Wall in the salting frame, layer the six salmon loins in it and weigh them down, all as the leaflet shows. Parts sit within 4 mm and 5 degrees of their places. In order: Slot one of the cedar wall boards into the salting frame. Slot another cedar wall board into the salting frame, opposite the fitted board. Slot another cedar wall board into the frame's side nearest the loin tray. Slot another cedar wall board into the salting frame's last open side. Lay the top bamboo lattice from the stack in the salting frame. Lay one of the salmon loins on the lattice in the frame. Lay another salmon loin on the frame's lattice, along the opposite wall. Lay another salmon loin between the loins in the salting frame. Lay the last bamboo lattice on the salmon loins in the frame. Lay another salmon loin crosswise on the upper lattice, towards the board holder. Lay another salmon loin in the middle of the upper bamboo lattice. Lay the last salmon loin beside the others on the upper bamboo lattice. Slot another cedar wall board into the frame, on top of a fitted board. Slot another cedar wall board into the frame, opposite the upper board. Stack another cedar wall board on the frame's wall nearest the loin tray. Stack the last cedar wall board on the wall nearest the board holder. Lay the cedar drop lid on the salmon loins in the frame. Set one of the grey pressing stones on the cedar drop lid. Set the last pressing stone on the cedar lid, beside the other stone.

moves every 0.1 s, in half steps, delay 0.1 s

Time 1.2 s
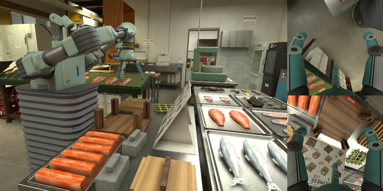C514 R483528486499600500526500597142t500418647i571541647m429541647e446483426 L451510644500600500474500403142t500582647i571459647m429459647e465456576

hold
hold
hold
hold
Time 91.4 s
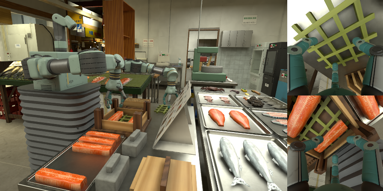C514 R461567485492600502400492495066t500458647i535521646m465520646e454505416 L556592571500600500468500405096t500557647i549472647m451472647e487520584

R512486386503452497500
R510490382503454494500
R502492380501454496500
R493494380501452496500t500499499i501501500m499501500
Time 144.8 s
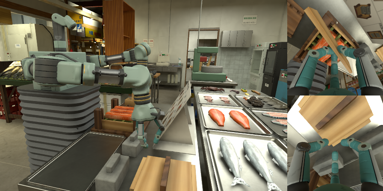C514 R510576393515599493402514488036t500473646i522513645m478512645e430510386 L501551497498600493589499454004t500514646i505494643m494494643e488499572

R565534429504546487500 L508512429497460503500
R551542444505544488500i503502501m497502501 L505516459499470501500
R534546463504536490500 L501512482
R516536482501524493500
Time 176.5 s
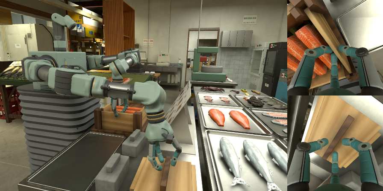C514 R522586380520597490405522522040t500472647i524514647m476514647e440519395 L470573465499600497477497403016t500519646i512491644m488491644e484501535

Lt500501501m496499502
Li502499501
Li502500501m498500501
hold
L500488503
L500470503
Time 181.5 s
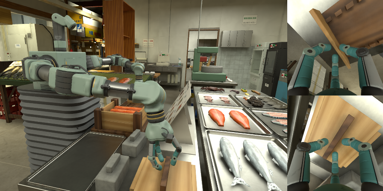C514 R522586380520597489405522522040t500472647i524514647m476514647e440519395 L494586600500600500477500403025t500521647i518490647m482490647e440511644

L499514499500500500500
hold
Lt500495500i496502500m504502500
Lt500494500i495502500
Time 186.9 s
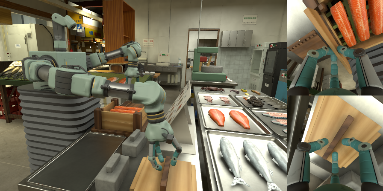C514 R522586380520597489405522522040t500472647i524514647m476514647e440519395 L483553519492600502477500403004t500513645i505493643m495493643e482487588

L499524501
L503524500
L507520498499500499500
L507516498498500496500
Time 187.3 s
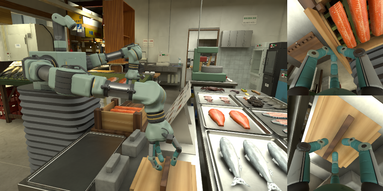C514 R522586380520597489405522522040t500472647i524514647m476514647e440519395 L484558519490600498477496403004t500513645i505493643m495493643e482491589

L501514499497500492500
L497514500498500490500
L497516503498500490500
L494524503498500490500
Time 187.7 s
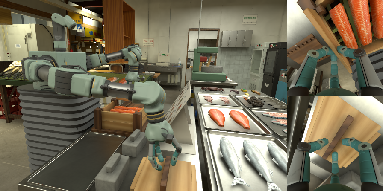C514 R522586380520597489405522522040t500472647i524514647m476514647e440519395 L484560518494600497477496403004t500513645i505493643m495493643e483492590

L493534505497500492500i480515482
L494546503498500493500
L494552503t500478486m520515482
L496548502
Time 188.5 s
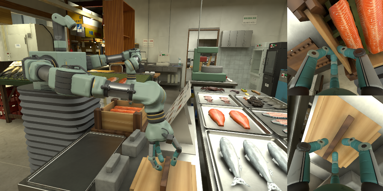C514 R522586380520597489405522522040t500472647i524514647m476514647e440519395 L484573519499600496476496403004t500513645i505493643m495493643e484500590

Lt500507501i512497504m488497504
Lt500506501i513496504m488496504
Li507498502m494498502
Lt500501500i502499500m498499500
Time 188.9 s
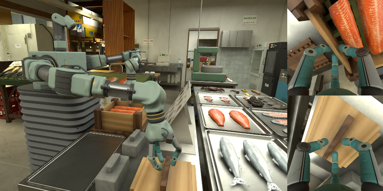C514 R522586380520597489405522522040t500472647i524514647m476514647e440519395 L484574519499600496476496403022t500520647i516491646m484491646e484500590

Lt500499500
Li499500500
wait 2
R494508503501500501500
R493520502503500503500
R494530503
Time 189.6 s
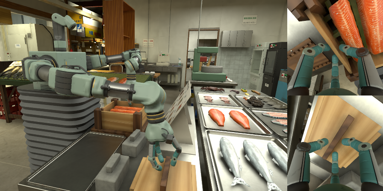C514 R522587380520598490405522523040t500472647i524514647m476514647e440519395 L484574519499600496476496403025t500520647i518490647m482490646e484500590

R496534502
R496534502
R497530503t500505500i497498500m503498500
R497518503t500512500i490494500m510494500
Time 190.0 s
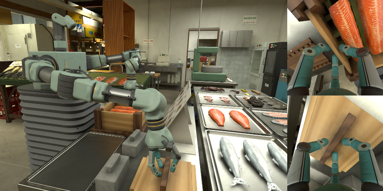C514 R522593380519598491405520523040t500472647i524514647m476514647e441523397 L484574519499600496476496403025t500520647i518490647m482490646e484500590

Rt500512500i490494500m510494500
R499500501i490494500m510494500
Rt500509495i490494494m509494494
Rt500519488i480487484m520487485
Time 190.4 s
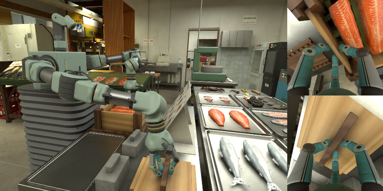C514 R522594380519598491405521523023t500479648i515510648m484510647e442524398 L484574519499600496476496403025t500520647i518490647m482490646e484500590

Rt500526483i473482476m527483477
Rt500526484i478483480m522483481
Rt500528485i481483484m519483484
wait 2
Rt500527484
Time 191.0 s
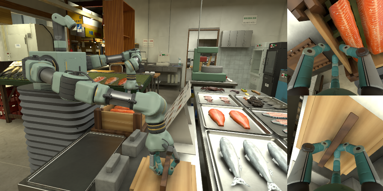C514 R522595380519598491405520523012t500481646i505510641m494510641e442525398 L484574519499600496476496403025t500520647i518490647m482490646e484500590

Ri481482483
hold
R496498499
hold
hold
R496498502
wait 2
R496476502 L497474500t500501500
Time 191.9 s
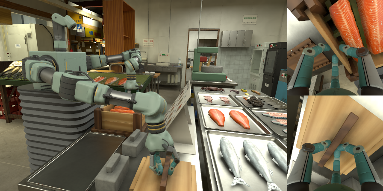C514 R522595379518598491405520523012t500481646i505510642m494510642e442525398 L484574519499600496476496403025t500520647i518490647m482490646e484500590

R496450502500500500500 L497450506t500503500i502499500m498499500
R493410505 L499422531
R486380512500500500500 L496414564501500499500t500504500i504498500m497498500
R470366527501500501500t500526485m519482483 L497418601i503498500m497498500
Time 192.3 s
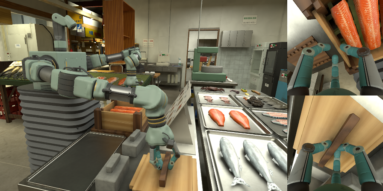C514 R522587379518598491405520523012t500482646i505510642m494510642e442521397 L484566521499600496476496403029t500523647i519489647m480489646e483496592

R454368542500500503500 L498432623504500498500t500503500i503498500m497498500
R430390558502500504500 L500444636t500503500i503498500m497498500
R415412572500500506500 L501450639t500504500i503498500m497498500
R402440581 L501450639504500501500t500504500i504498500m496498500
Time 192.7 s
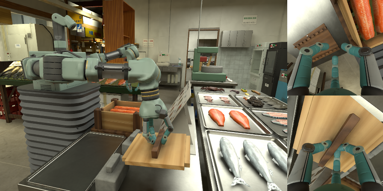C514 R515567386517598491404519523012t500482646i505510642m494510642e435508390 L484555541500600498476498403037t500527647i523487647m477487646e473490609

R396458590502500504500 L500454633
R395474597502500504500 L499466613
R400482601502500504500 L500480586504500498500
R407486608502500504500 L499490551
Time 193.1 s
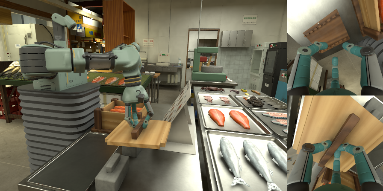C514 R498560401515598491404517523012t500482646i505510642m494510642e424502382 L484548562500600498476498403044t500530647i526485647m474485646e459490626

R417488614503500506500 L500496524
R428488624
R439488629503500506500
R448486634502500504500
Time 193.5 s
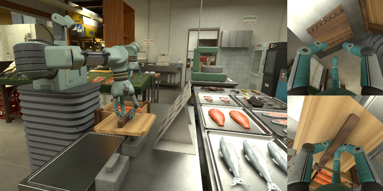C514 R486559417513599492404515523012t500482646i505510642m494510642e421500380 L485547566500600500476500403044t500530647i526485647m474485646e455491630

R457486636
R467488640502500504500
R474488641
R481488642502500504500
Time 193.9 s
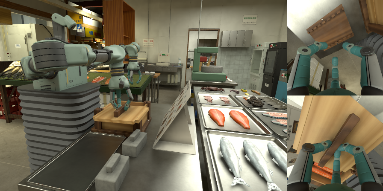C514 R478557442511599492404513523012t500482646i505510642m494510642e430499387 L485547566500600500476500403044t500530647i526485647m474485646e455491630

R485488641502500504500
R488488641
R489490639502500504500
R489492639
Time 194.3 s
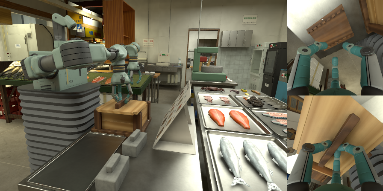C514 R476556466509599493403510523012t500482646i505510642m494510642e444497402 L485548567500600500476500403044t500530647i526485647m474485646e455491630

R489494634
R489496612501500501500
R491498584
R495500547501500501500
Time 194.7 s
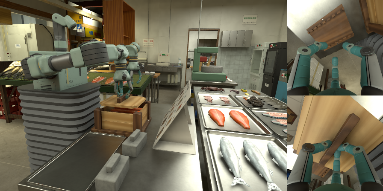C514 R475555487507599493403509523012t500482646i505510642m494510642e455497421 L485548567500600500476500403044t500530647i526485647m474485646e455491630

hold
R497498503
hold
hold
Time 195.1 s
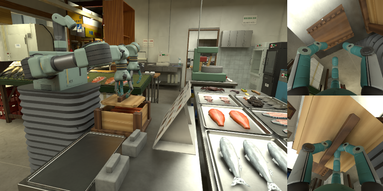C514 R475556491507600493403508523012t500482646i505510642m494510642e457497427 L485547566500600500476500403044t500530647i526485647m474485646e455491630

hold
L497496500
hold
R498496496 L497494497
hold
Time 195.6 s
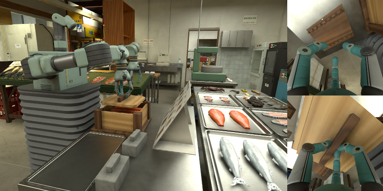C514 R475556492507600493403508523012t500482646i505510642m494510642e457498427 L485547567500600500476500403044t500530647i526485647m474485646e455491630

hold
L497496497
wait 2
R499506499501498499500
R499514499
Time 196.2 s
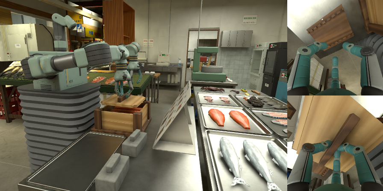C514 R475556491507600493403508523012t500482646i505510642m494510642e457498426 L485547566500600500476500403044t500530647i526485647m474485646e455491630

R499524499501496499500
R500526500
R500528500
R499530499
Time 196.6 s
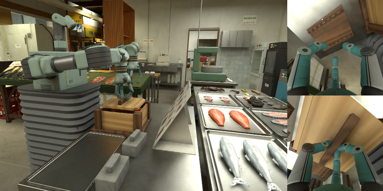C514 R476560491508600494403509521012t500482646i505510642m494510642e458500426 L485547566500600500476500403044t500530647i526485647m474485646e455491630

R499534499
R497538497
R496536499
R496530499t500520490i485487488m515487488
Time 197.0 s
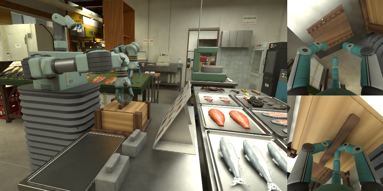C514 R476567491508600494403509521012t500482646i505510642m494510642e458504426 L485547566500600500476500403044t500530647i526485647m474485646e455491630

R496518499t500507497i495495496m505495496
Rt500499500i501500500m499500500
Rt500498500i502501500m498501500
R496498499t500497500i503501500m497501500
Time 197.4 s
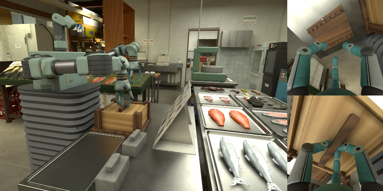C514 R476570491508600494403509521015t500480646i506511642m493511643e459507426 L485547566500600500476500403044t500530647i526485647m474485646e455491630

Rt500496500i503502500m497502500
Rt500494500i511502502m491502502
Ri512502503m489502503
Rt500498500i511501503m490501503
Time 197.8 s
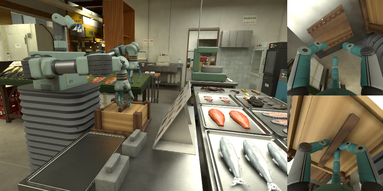C514 R475570491508600494403509521025t500475646i512513643m487513643e459507426 L485547566500600500476500403044t500530647i526485647m474485646e455491630

R497486500i507500502m493500502
R497464500i504500502
R501444487t500499500i503500501m497500501
R507434466501502501500
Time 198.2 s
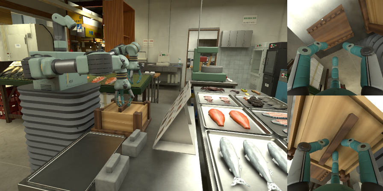C514 R475567492508600494403509521035t500474646i522513646m478513646e459506426 L485547566500600500476500403044t500530647i526485647m474485646e455491630

R515444433503504503500i502501500m498501500
R525466398504506504500m498501500
R533490373504508504500t500498500i502501500
R538506361503508503500
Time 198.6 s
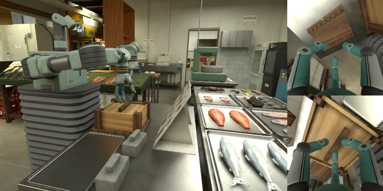C514 R478559481506600496403507524039t500473646i523514646m476514646e454500418 L485547566500600500476500403044t500530647i526485647m474485646e455491630

R538512358503506503500i502500500m499501500
R539514360503506503500i501500500
R538516358503506503500t500499500i501501500m498501500
R536518360503508503500i501501500
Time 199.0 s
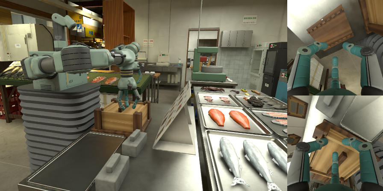C514 R485562457504600498404504528042t500471646i525514647m475515646e445501402 L485547566500600500476500403044t500530647i526485647m474485646e455491630

R535528364502508504500
R534544371502508504500
R528558395502506504500
R518562430503506503500
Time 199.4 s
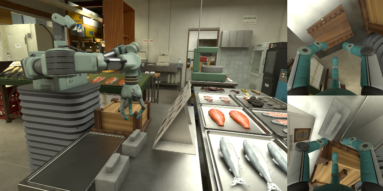C514 R491567435501600499405501532044t500470646i526515647m474515646e436504392 L485547566500600500476500403044t500530647i526485647m474485646e455491630

R508550464
R501530487
hold
hold
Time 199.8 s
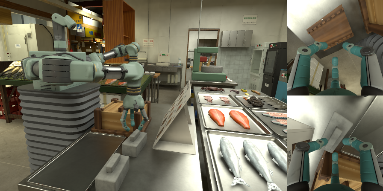C514 R493575429500600500406500534044t500470646i526515647m474515646e434510389 L485547566500600500476500403044t500530647i526485647m474485646e455491630

hold
R499508499
R500518500
R500528500497500500500
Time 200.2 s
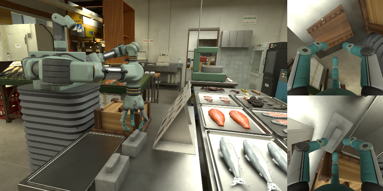C514 R493576429500600500406500534044t500470646i526515647m474515646e434510389 L485547566500600500476500403044t500530647i526485647m474485646e455491630

R500532500
R499532499
R499528499t500503500i497498500m503498500
R499518499t500511500i490494500m510494500
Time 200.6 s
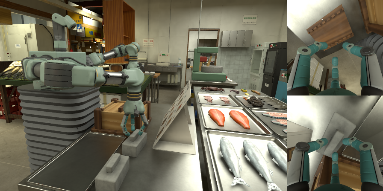C514 R493582429500600499406500534044t500470646i526515647m474515646e435513390 L485547566500600500476500403044t500530647i526485647m474485646e455491630

R500508500i490494500
Rt500511500i489494500m510494500
Rt500504498i495496497m505496497
Rt500514492i484488489m516488489
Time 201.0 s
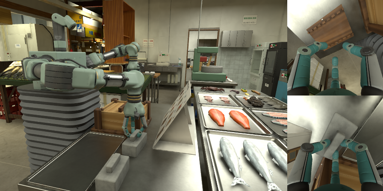C514 R494583428500600499406501534027t500478648i517512648m482512648e435514390 L485547566500600500476500403044t500530647i526485647m474485646e455491630

R499500499t500524485i474482479m526482479
Rt500527484i474481479m526481479
Rt500528484i482481484m518481485
Rt500528484i487480488m513480488
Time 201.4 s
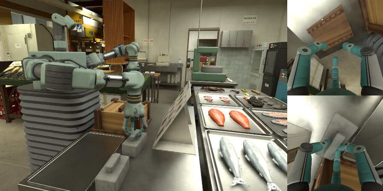C514 R494584428500600499406501534015t500479645i506511641m493511641e435515390 L485547566500600500476500403044t500530647i526485647m474485646e455491630

Rt500526486i488479488
Rt500527485m512479488
hold
R499484499i489478487m511479488
R499464499
R500432500501498499500t500528484i491478488m510478488
R497394503m509479488
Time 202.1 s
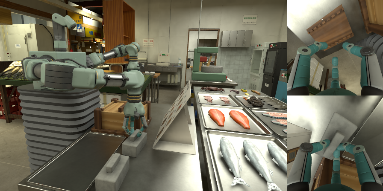C514 R493583428499600499406500534014t500477646i506509642m493509642e435514390 L485547566500600500476500403044t500530647i526485647m474485646e455491630

R495366506501496499500i492478489m508479489
R489348512500496500500
R485352519500494500500t500530482i493478489m507479489
R482360532i494478489m506478490
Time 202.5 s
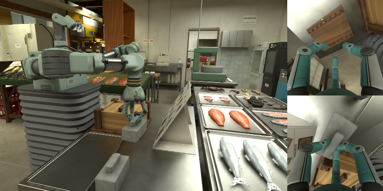C514 R493563429500600500405500532014t500477647i506508643m493508642e434504390 L485547566500600500476500403044t500530647i526485647m474485646e455491630

R473386551500496500500
R464414572500496500500i495478490m505478491
R462444595
R468462612500496500500t500532481i496478490m503478490
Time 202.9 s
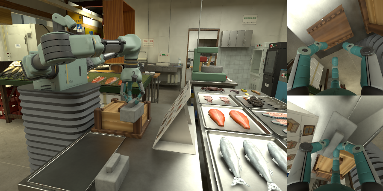C514 R489546438500600500404500529014t500476647i507507643m493508643e434493393 L485547566500600500476500403044t500530647i526485647m474485646e455491630

R479474621501496499500
R490478626501496499500
R494480628501496499500
R500480627
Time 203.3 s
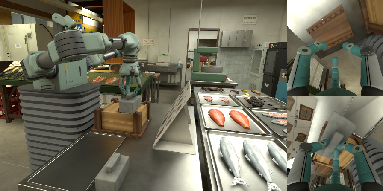C514 R486544458500600500404500527014t500476647i507507643m493507643e441490401 L485547566500600500476500403044t500530647i526485647m474485646e455491630

R503484627501496499500
R503490627
R502500610501496499500i497478491m502479491
R501510585
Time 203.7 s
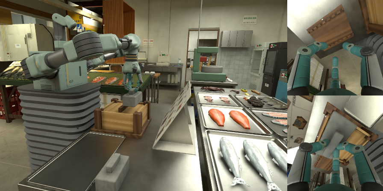C514 R487543479500600500403500525014t500476647i507507643m493507643e451489416 L485547566500600500476500403044t500530647i526485647m474485646e455491630

R499512551500498497500
R497506524
hold
R497490500500498500500t500533480
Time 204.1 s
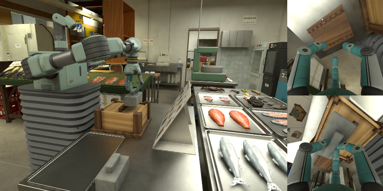C514 R488546488500600500403500524014t500476647i507507643m493507643e455491425 L485547566500600500476500403044t500530647i526485647m474485646e455491630

hold
hold
R496488499500500497500
hold
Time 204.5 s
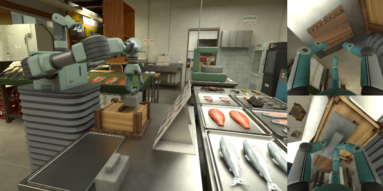C514 R488547488499600500403499523014t500476647i507507643m493507643e456491426 L485547566500600500476500403044t500530647i526485647m474485646e455491630

hold
hold
hold
hold
R494500500501500499500
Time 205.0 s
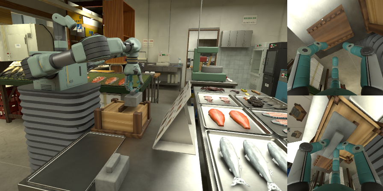C514 R488547488500600500403500523014t500476647i507507643m493507643e455491425 L485547566500600500476500403044t500530647i526485647m474485646e455491630

R492512500503500497500
R490526499t500533479i497479491m502479492
R493532499
R493528499
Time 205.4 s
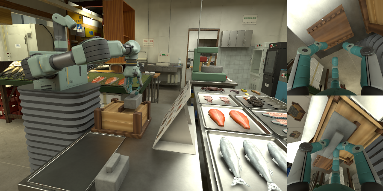C514 R487550488501600501403501524014t500476647i507507643m493508643e456494424 L485547566500600500476500403044t500530647i526485647m474485646e455491630

R494528500t500526486i496486494m503486494
R494514500t500509496i499495498m501496498
R496504499t500499500i501500500m499500500
R496498499500500500500t500498500i502501500m498501500
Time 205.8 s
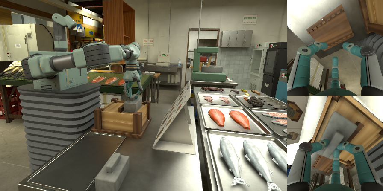C514 R487555489501600501403501524015t500475647i507508643m493508643e456498424 L485547566500600500476500403044t500530647i526485647m474485646e455491630

Rt500497500i503501500m497501500
R497500497t500497499i504502500m496502500
Rt500495499i514505502m487505502
Rt500497500i513505503m487504503
